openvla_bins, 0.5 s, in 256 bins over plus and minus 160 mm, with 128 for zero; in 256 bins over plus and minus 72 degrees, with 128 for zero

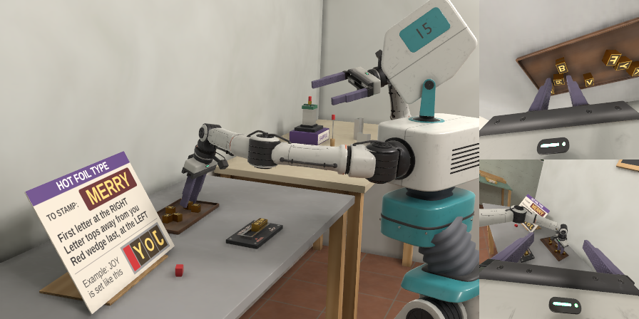R 273 -215 1949, -93 28 -24, -35 -47 81, 128. L -170 138 2030, -31 85 43, -53 22 -82, 39. Base. Camera 644, 1 -97 -23

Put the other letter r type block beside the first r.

128 128 128 128 128 128 255 124 128 130 128 128 128 78 128 128 128
